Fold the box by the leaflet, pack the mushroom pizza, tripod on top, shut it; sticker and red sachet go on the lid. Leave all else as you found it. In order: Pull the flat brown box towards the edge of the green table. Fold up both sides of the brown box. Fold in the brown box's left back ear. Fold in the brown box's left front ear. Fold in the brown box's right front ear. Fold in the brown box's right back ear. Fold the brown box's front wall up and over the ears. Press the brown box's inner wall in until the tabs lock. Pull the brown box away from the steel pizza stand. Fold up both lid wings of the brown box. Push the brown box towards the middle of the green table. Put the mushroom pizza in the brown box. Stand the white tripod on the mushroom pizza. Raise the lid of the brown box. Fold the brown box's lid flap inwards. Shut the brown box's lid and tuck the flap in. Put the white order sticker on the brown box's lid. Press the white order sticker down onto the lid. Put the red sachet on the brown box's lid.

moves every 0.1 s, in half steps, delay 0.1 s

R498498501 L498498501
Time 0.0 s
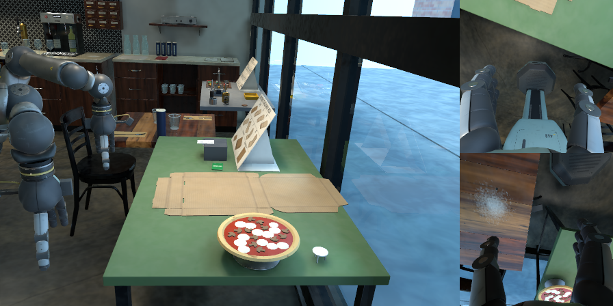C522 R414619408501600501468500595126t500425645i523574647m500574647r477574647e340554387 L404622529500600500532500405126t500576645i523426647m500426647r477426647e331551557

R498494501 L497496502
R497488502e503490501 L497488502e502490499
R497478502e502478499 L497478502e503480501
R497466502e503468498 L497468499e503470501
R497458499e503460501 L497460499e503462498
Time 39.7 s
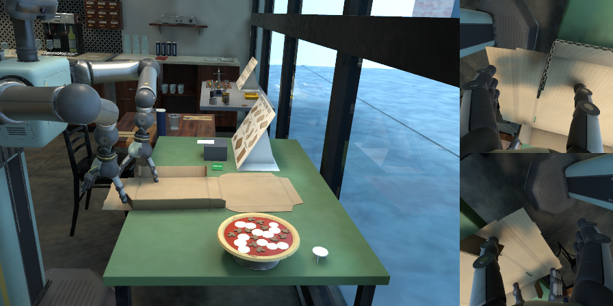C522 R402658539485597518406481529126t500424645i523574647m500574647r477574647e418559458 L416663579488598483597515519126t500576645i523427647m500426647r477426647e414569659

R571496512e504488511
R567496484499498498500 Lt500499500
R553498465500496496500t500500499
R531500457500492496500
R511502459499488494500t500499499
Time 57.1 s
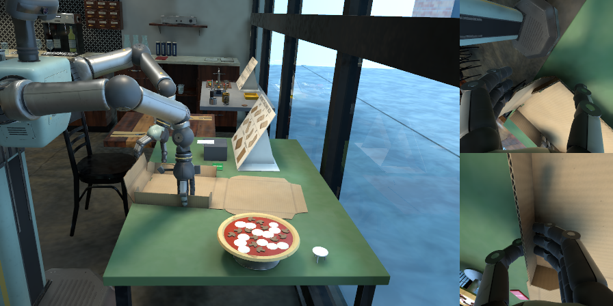C522 R469665537506598479502521598000t500486643i523502643m500501643r477500643e429561498 L423653603464589471581545538106t500576645i523452646m500452646r477452647e403553672

L523494484501508502500t500502500
L522494485499508503500t500499501
L518496487499506503500t500496502
L515496489
Ri500484491
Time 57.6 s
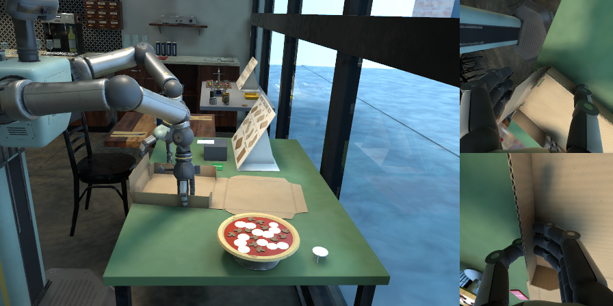C522 R469665537506598479502521598000t500486643i523502643m500501643r477500643e429561498 L429652601460588474582547532106t500576645i523452646m500452646r477452647e408552665

hold
hold
L505498493500502500500
L510498490
L514498488501500502500
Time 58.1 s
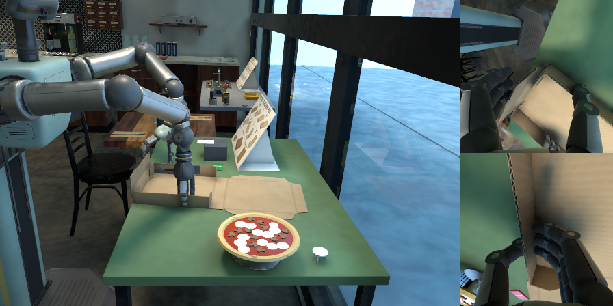C522 R469665537506598479502521598000t500486643i523502643m500501643r477500643e429561498 L430651600460588474582547532104t500575646i523452646m500452646r477452647e408552663

L517498486
L524500486503502498500
L529500486509504495500
L532502484512502493500
L535506485516502488500
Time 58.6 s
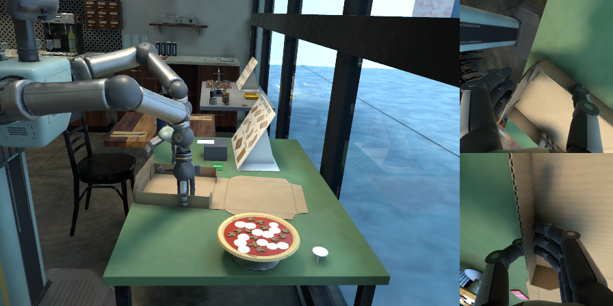C522 R469665536506597478503522598000t500486643i523502643m500501643r477499642e429561498 L436652598461590479583544534104t500575646i523452646m500452646r477450647e413551655

L532512484522504483500t500505497
L527518482527504480500t500509495
L519520485526502478500t500513493e516488444
L509520488521502481500t500509495e511490459
L502514492512500489500t500502499
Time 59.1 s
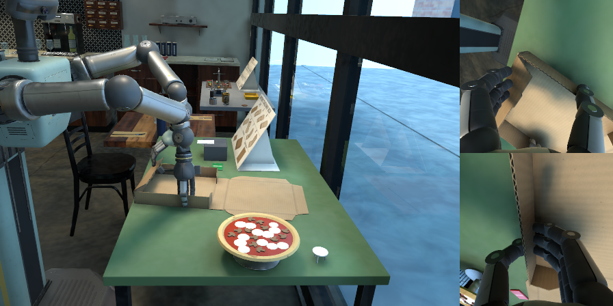C522 R470665536506597478503521598000t500486643i523502643m500501643r477499642e429561498 L443655596474597499589524539113t500584641i523452646m500452646r477445646e417547643

Lt500494504
hold
hold
R494506501t500516493i500487493m500492496r500494497 L493508500504490495500t500490504
R494504501t500506498i500496498m500497499r500498499 L485508502505482497500t500489504
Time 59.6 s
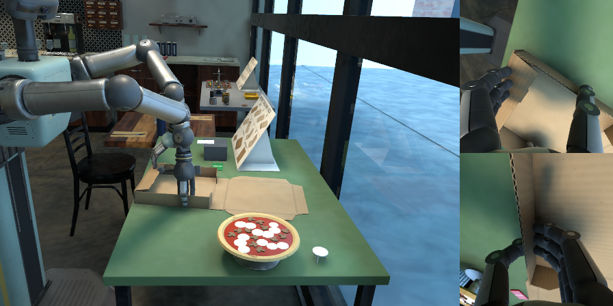C522 R470665536506597478503522598000t500486643i523502643m500501643r477499642e429561498 L443655596477597501589521540113t500583642i523452646m500452646r477445646e416547643

R494500501t500499500i500501500m500501500r500501500 L487508501505486497500t500491503
R496496500
R496490500i500501500m500501500r500501500e498486504
R496484500t500500499i500501500m500501500r500501500e497480506
R497476499t500498500i500503500m500503500r500503500e495472507
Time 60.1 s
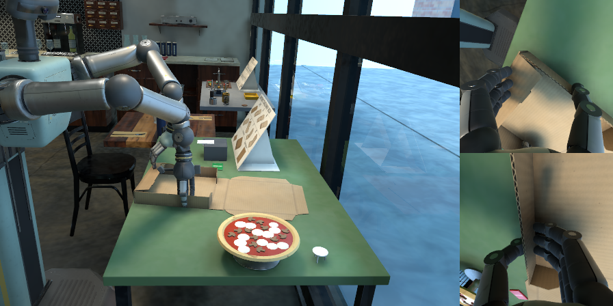C522 R469664536505598479502521598002t500483644i523504644m500503644r477501643e429559498 L442655596477597500586520546102t500572646i523452646m500452646r477447645e416548645

R499466498t500493500i500510501m500510501r500511502e494468506
R498452497500498500500t500487500i500516502m500518502r500519503
R496446498500492500500t500486500i500518502m500520502r500521503
R488454503500472500500t500490501i500515502m500516502r500517502
R478466510503452501500t500495501
